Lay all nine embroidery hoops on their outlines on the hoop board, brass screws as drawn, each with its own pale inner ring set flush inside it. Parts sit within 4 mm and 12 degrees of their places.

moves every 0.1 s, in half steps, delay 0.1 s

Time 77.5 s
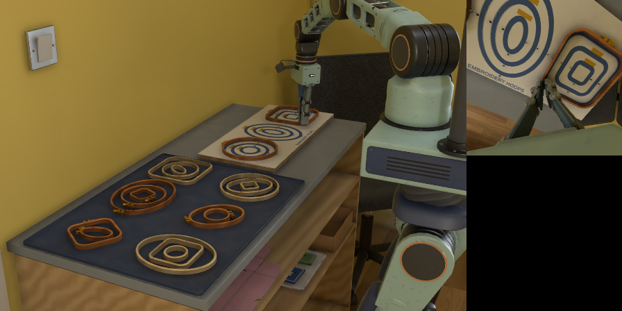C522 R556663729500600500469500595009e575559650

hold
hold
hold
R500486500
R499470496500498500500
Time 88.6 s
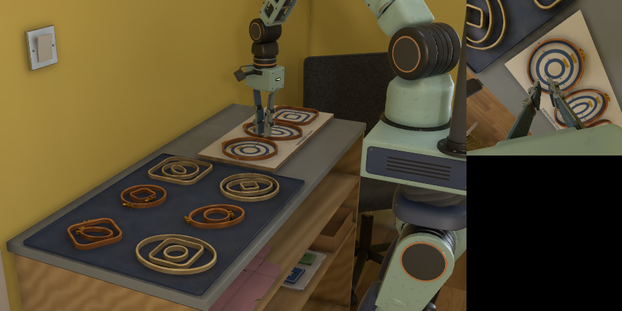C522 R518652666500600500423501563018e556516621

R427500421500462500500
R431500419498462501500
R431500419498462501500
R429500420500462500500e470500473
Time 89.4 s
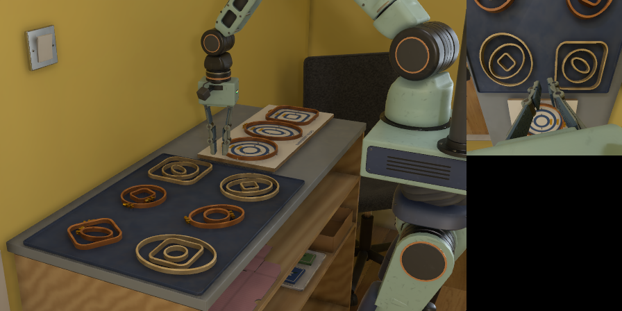C522 R488652631500600500401500511018e541516608

R428500418500462500500
R429500420500462500500
R430500422498462501500
R429500420498462501500
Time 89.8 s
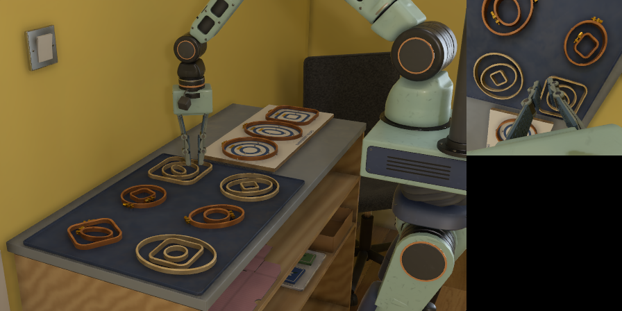C522 R473651614501600500402501482018e533520600

R429500420501462502500e467526474
R428500418501462502500
R431500421500464500500
R431500421498464501500
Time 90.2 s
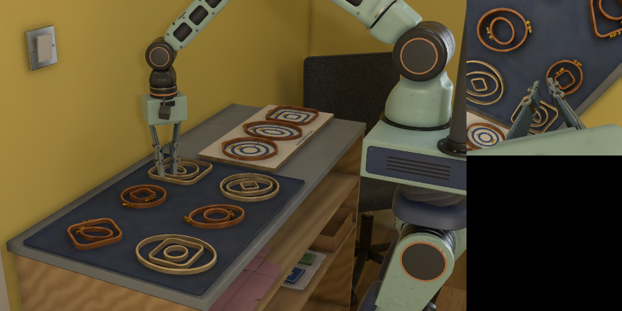C522 R458651596501600500410501456018e525526594

R428500418499462503500
R429502420501462502500
R429504420500462500500
R434510427500464500500
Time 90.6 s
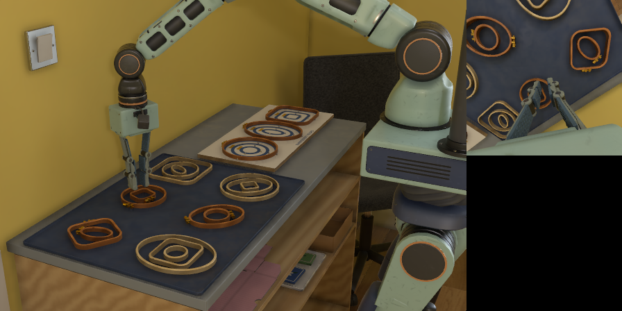C522 R442652579501600500427501432018e517537585

R440520433499468503500
R455530449499476503500
R469538465501484502500
R483534483501492502500
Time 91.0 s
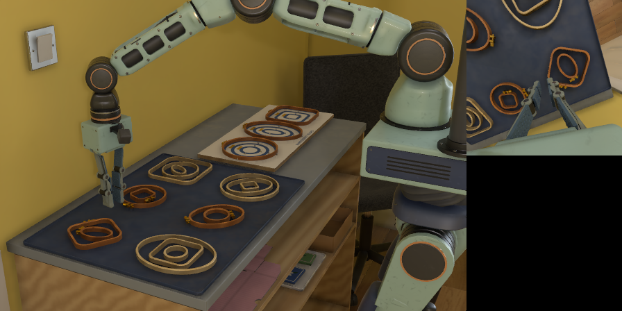C522 R432658567501600500441500419018e511550577

R493526492
R497512499
hold
hold
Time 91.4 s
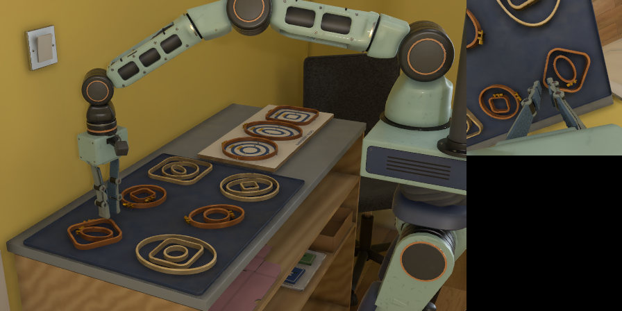C522 R431661566500600500442500419018e510554576

hold
hold
R498508501
R497514499
R497518499
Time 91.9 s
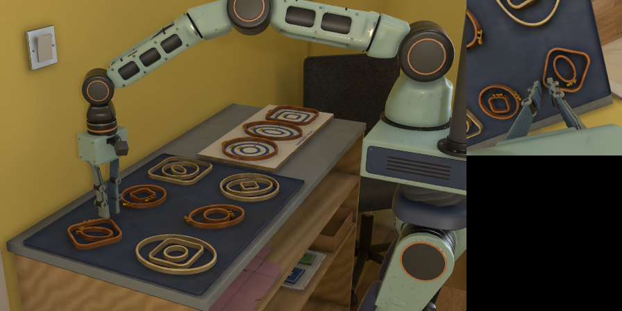C522 R431662566500600500442500419018e510555576

R497516499
R500516500
R500512500
hold
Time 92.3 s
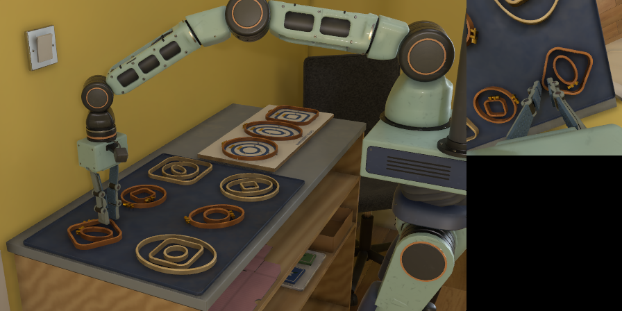C522 R431666566500600500442500419018e509557576

hold
R500500500500498500482
hold
hold
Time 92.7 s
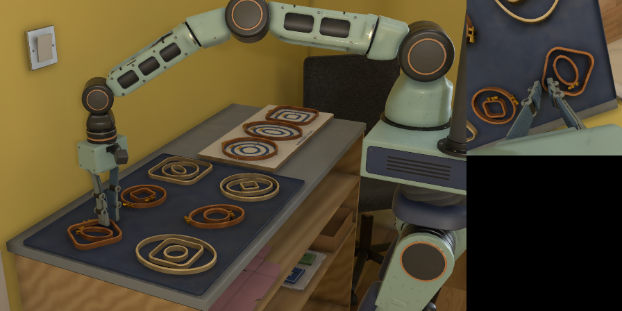C522 R431666566500600500442500418010e509557576

hold
hold
hold
R500488500
R500472500
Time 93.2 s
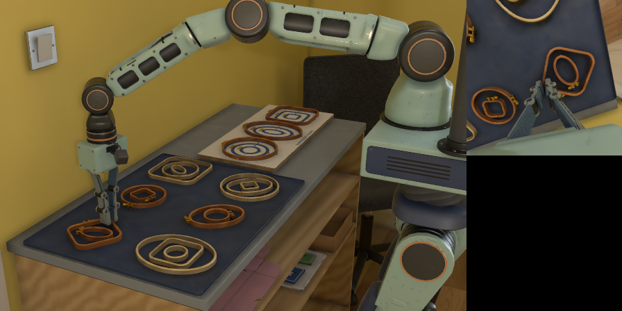C522 R431666566500600500442500418008e509557576

R500450500
R500438500e512460510
R500444500
R500462500
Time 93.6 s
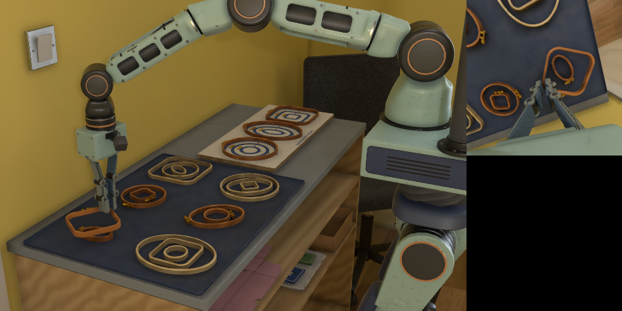C522 R431655566500600500443500418008e511549577

R500484500
hold
R500500500
hold
hold
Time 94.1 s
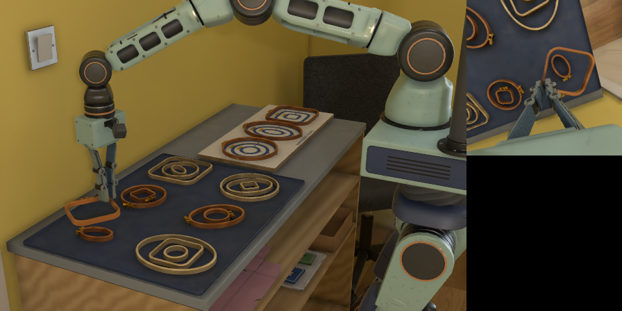C522 R431652566500600500442500418008e511548577

B500497500
B500493500
B500487500
B500482500
B500478500
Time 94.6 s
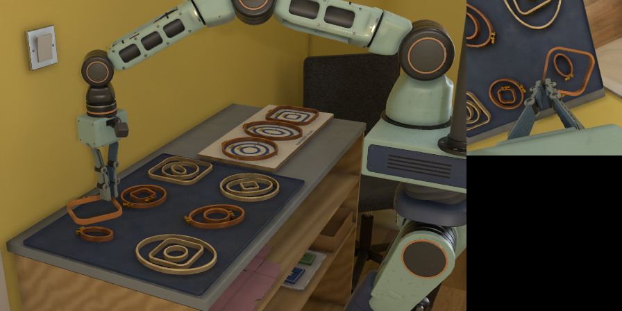C522 R432652569500600500442500418008e514548582

B500474500
B500470500
B500467500
B500465500
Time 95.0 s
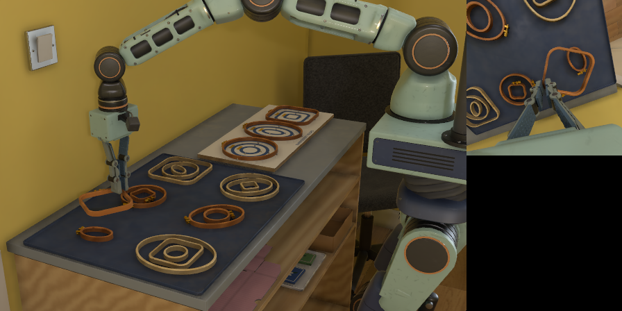C522 R438652580500600500442500418008e519548593

B501464500
B501463500
B500463500
B500465500
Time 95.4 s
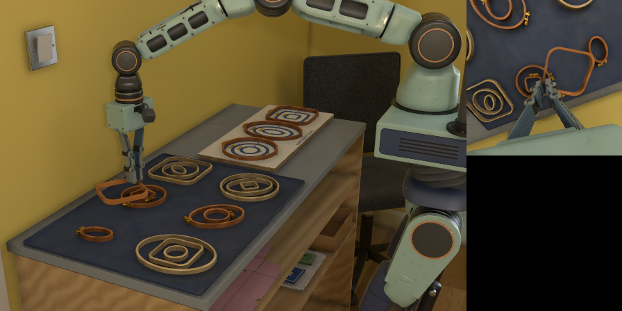C522 R444652595500600500442500418008e526548607

B500467500
B500468500
B500470500
B500474500
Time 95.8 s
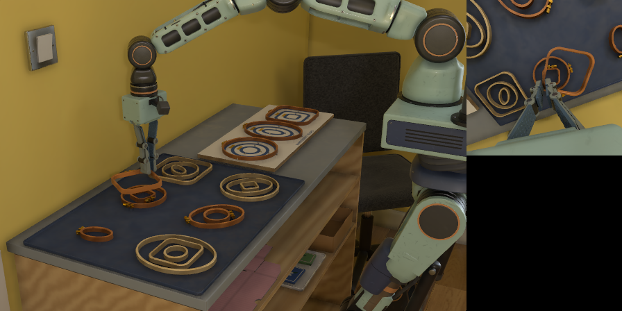C522 R451652607500600500442500418008e532548620

B500479500
B500484500
B500489500
B500494500
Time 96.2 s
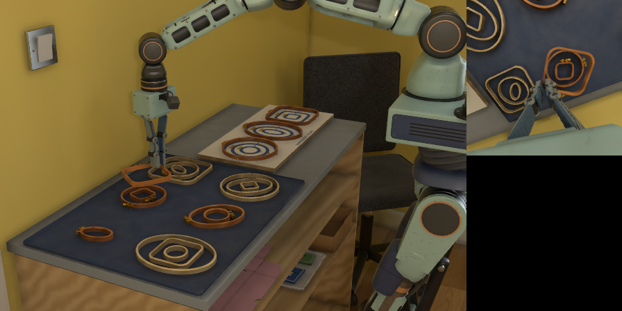C522 R455652615500600499442500418008e535548626

hold
hold
R507500512500498500500
R517500528
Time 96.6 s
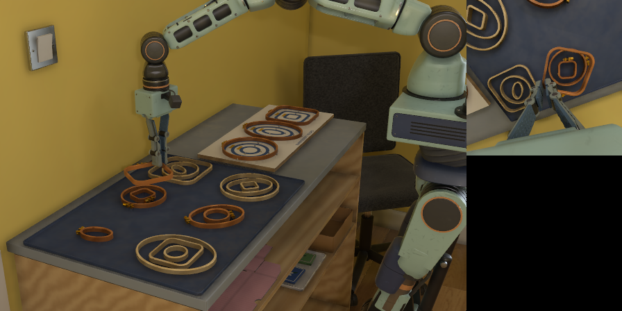C522 R455652616500600500443500418008e536548627

R530498551500494500500
R542500565500492500500
R550500581500490500500
R556500590499490498500
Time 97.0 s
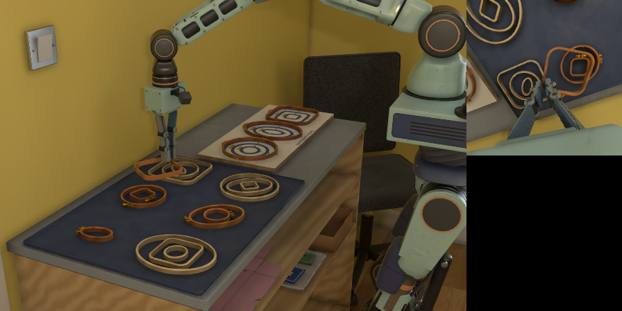C522 R462652628500600500447500415008e541539637

R559500593499490498500
R559500593500490500500
R559498593500488500500e541474563
R557498594499488498500
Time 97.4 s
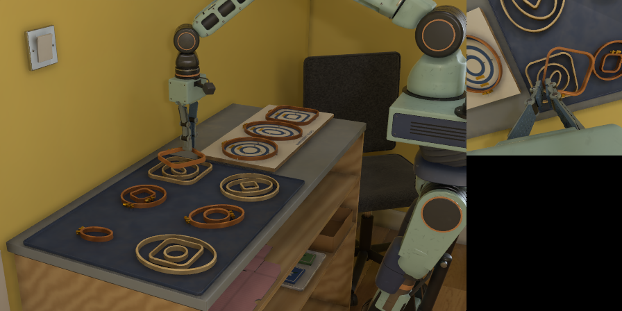C522 R475652648499600500453499411008e550532650

R558500596499490498500
R559500593499490498500
R559500593502490499500
R560500595502490499500
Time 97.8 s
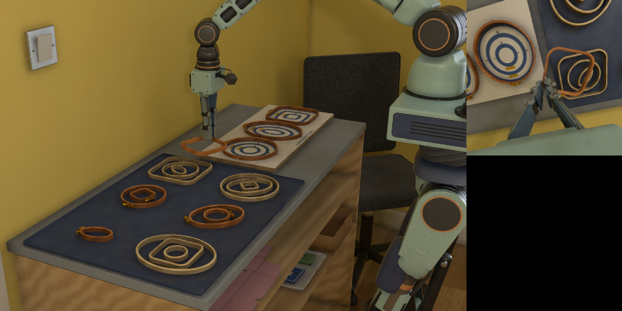C522 R487652668500600499461499408008e559529662

R559500593500490500500
R559500593500490500500e548502552
R559500593499488498500
R559500593499488498500
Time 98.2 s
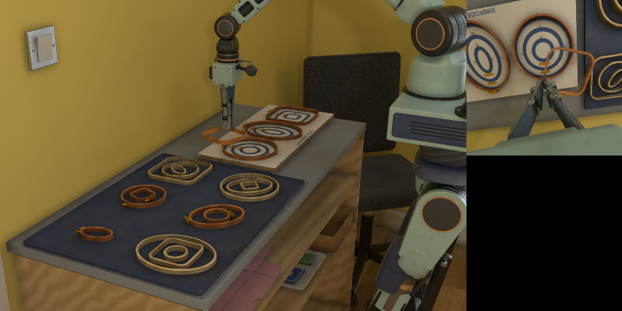C522 R500651689500600499468499405008e569528672

R558500596502490499500
R559500593502490499500
R559500593502490499500
R560500595500490500500
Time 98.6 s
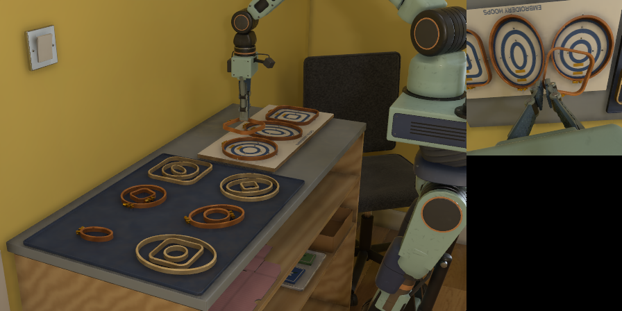C522 R513652709500600500477500403008e578530681

R558500596500490500500
R559500593500488500500e547526538
R556500592502488499500
R560502595502490499500
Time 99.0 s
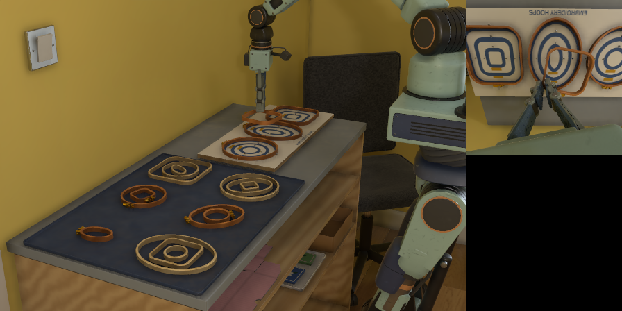C522 R525651730500600499485499401008e588536689

R559500593500490500500
R559502593500490500500
R554506586503490501500
R550512580502492499500
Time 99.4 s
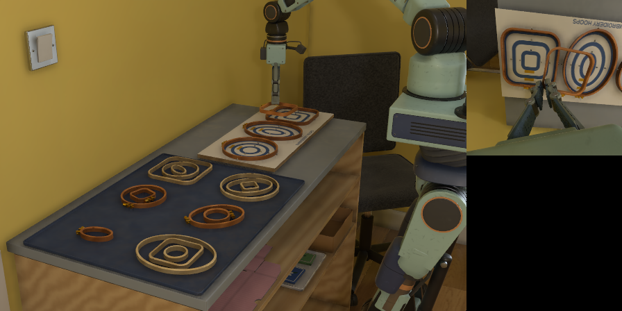C522 R538652750500600499493499400008e594545695

R539518564502492499500
R529524549502494499500
R517524528
R507522512
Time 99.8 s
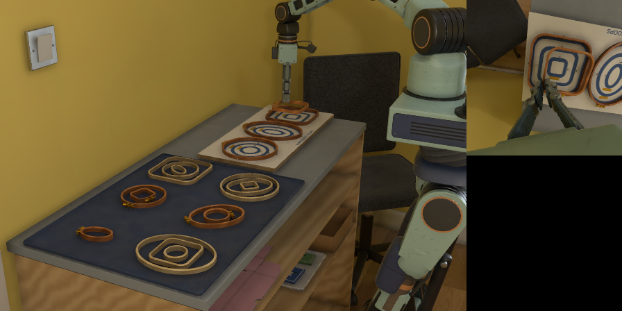C522 R546656763500600499498499400008e595555698

hold
hold
hold
hold
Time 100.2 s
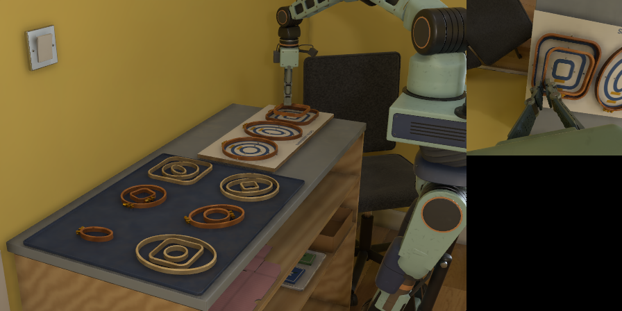C522 R546658764500600500498500400008e595556698

hold
R501506502498498501500
R501514504499496503500
R501518502501496502500
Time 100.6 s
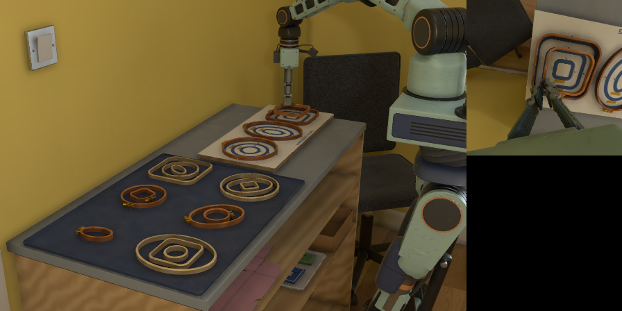C522 R546660764499600499499499400008e595557698

R502516499
R500514500
R500514500
hold
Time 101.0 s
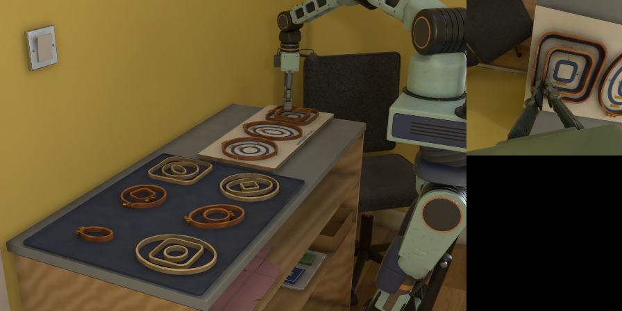C522 R546663764499600500500500400008e595559698

R500502500500500500510
R500500500500500500506
R500500500
hold
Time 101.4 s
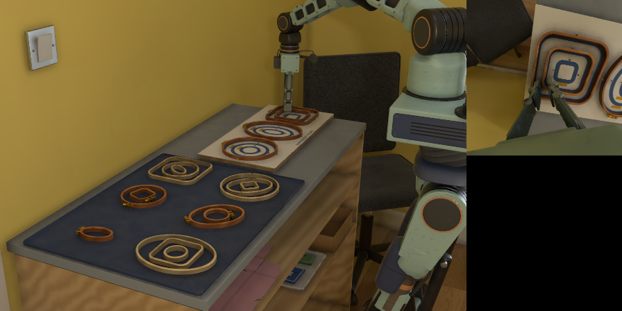C522 R546663764499600500500500400018e595559698

hold
hold
hold
hold
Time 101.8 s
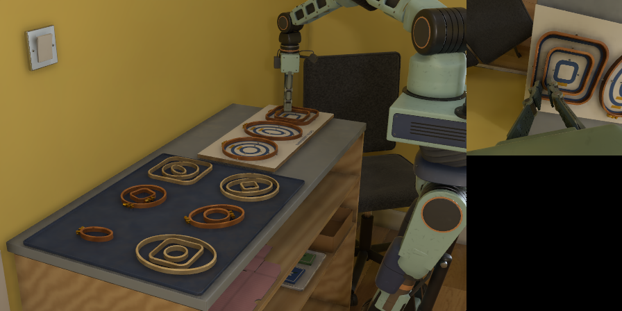C522 R546663764499600500500500400014e595559698

R500486500
R499470496
R488456479500494500500
R477454455500488500500e510442492
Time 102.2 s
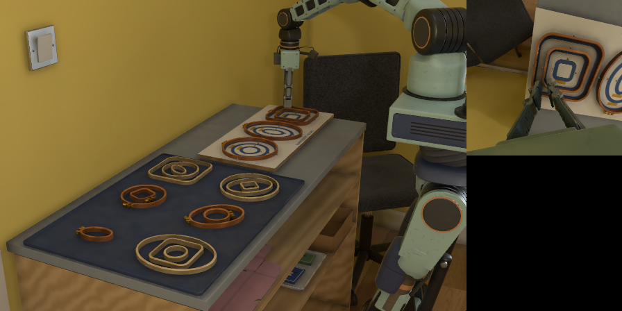C522 R545658762499600500502500400014e595554698

R464462433500480500500
R455476416500474500500
R449488406499472498500
R446496403497472499500
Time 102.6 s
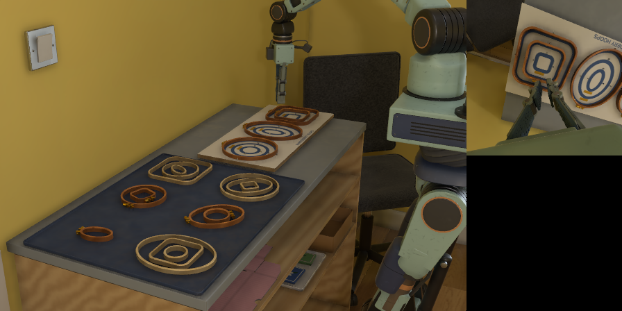C522 R536652745499600501519501402014e595540693

R446498403498472501500
R448500404498472501500e482472481
R449500406500472500500e478478481
R449500406498474501500
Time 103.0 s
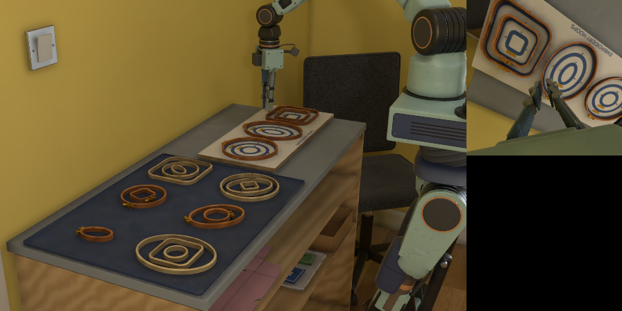C522 R525652724499600501539501408014e590533689

R446498403498472501500
R447500405499472498500
R448500404499472498500
R448500404498472501500
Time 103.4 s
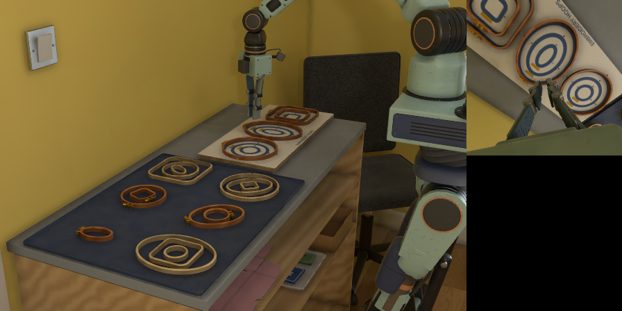C522 R514652703500600500557500418014e582530682

R449500406498472501500e465496477
R447500405500472500500e463500476
R447502405500474500500
R449500406500474500500
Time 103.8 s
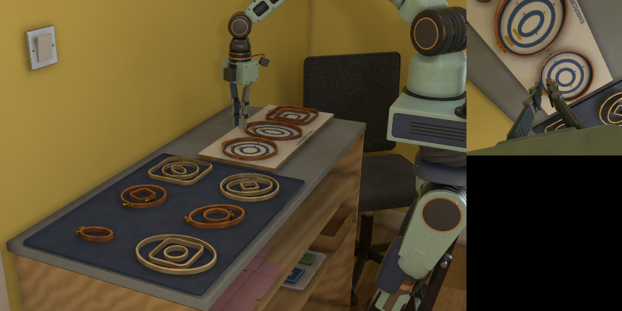C522 R503652683500600500573500432014e574529677

R448500404498472501500
R448500404498472501500
R448500404500472500500
R448500402500472500500
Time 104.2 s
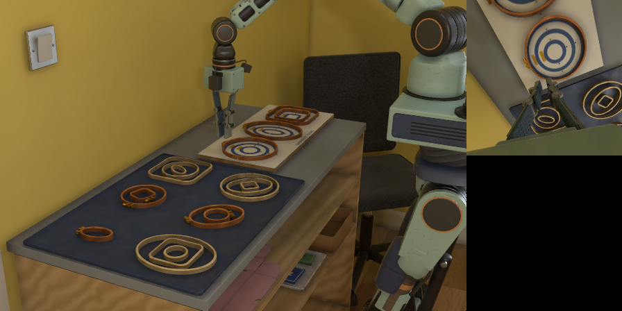C522 R492652662500600500586500448014e564531669

R448500404500472500500e457520465
R447500405499472503500
R449500406500472500500
R448500404500472500500
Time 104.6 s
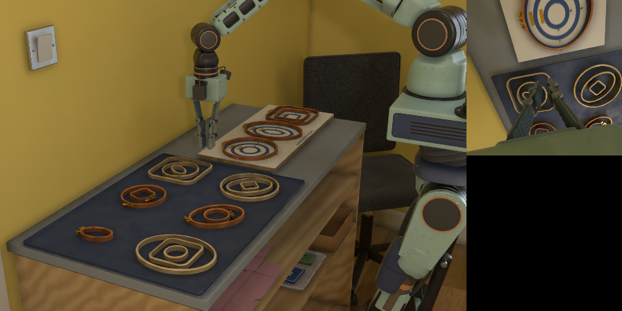C522 R481651641500600500595500468014e554535660

R448500404500472500500
R447500405499472503500
R447502405499474503500
R448504404501474502500e458542441
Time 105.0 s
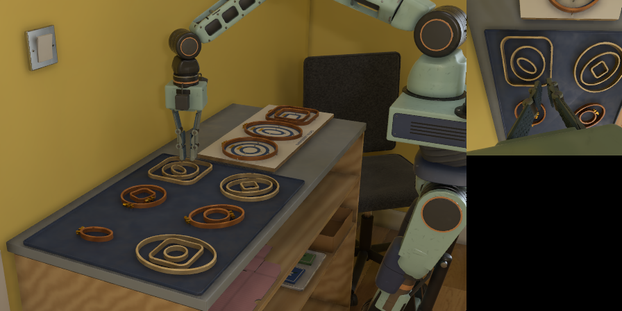C522 R469652620500600499599500488014e544542647

R454510413501474502500
R457520422500476500500
R467532442500484500500
R478538459499490503500
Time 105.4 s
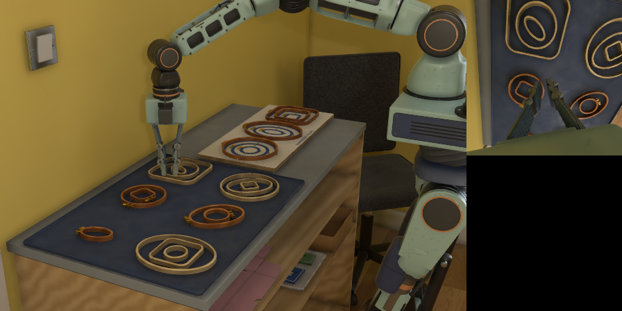C522 R461656603501600499600499504014e536553635

R488532481499494503500
R495524493
hold
R500504500
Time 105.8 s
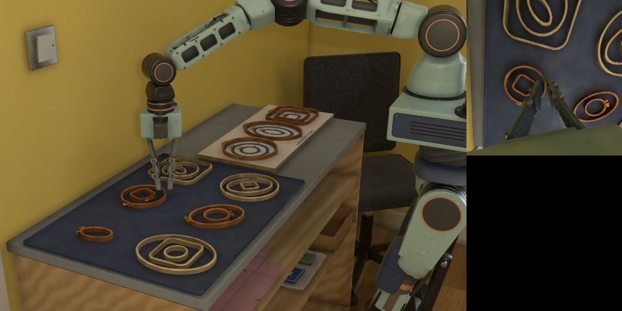C522 R459661601500600499600500507014e535557632

hold
hold
hold
R500506500
R500514500
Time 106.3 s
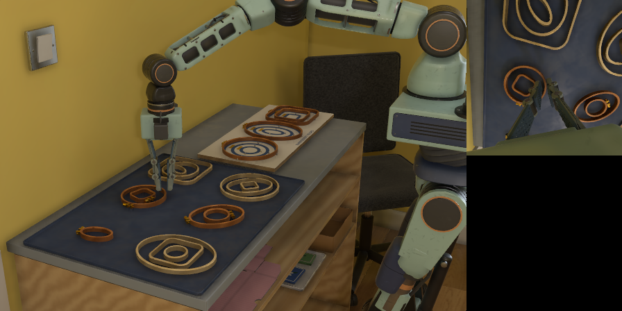C522 R459662601500600499600500507014e535557632

R502518499
R502518499
R502514499
R500510500
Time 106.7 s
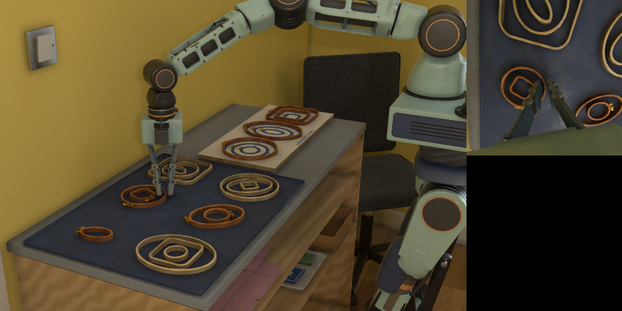C522 R459665601500600499600500507014e534559632

R500506500
hold
hold
R500498500500500500486
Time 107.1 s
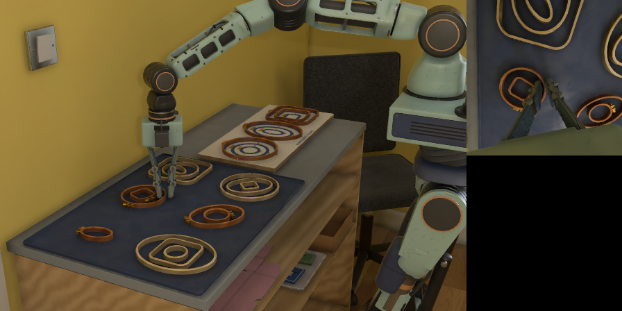C522 R460666601500600499600500507014e534560632

hold
hold
hold
hold
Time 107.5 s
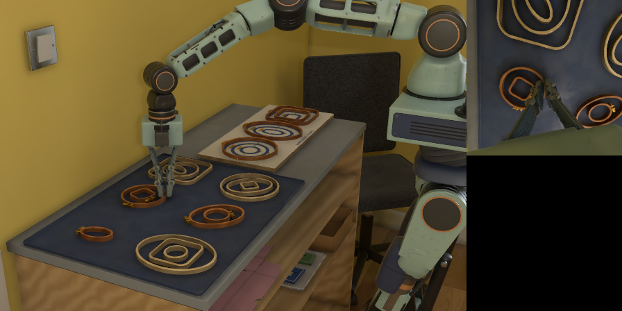C522 R460666601500600499600500507006e534560632

hold
R500486500
R500470500
R507448508500506500500
R518436519500514500500
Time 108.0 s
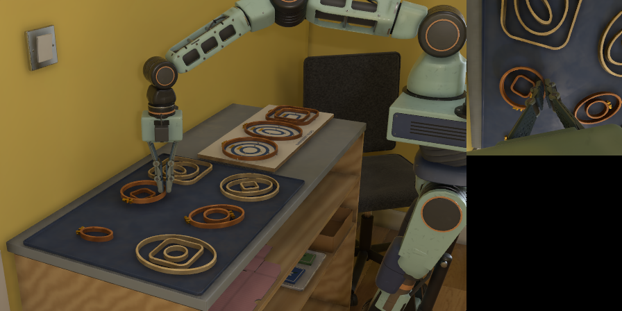C522 R460660601500600499600500505006e535555633

R531446535500526500500e525442542
R541468546499534498500
R545486551499538498500
R547494551499538498500
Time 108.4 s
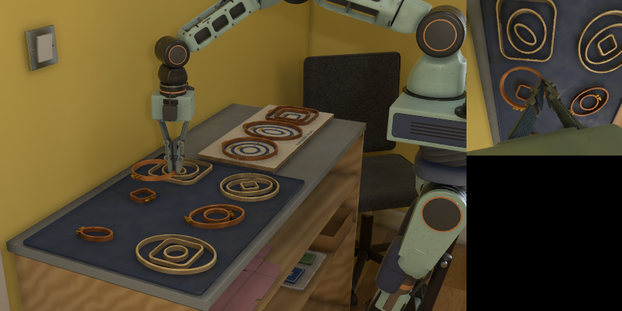C522 R468652610499600499598501482006e541543642

R546498549499538498500
R545500551499538498500
R545500551499538498500
R548500552501540497500
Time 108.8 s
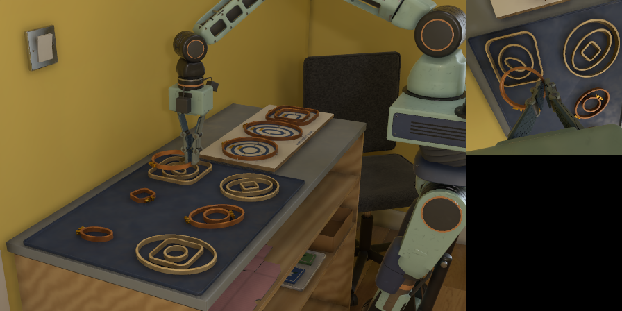C522 R478652621499600499589500455006e548534649

R547500551500540500500
R546500549500538500500e532472527
R546500549499536498500
R547500551499538498500
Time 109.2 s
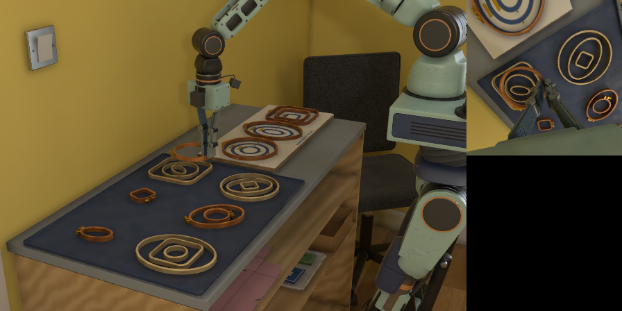C522 R488652632499600499572500431006e555527654

R545500551499538498500
R545498551501538497500
R547500551501538497500
R547500551500538500500
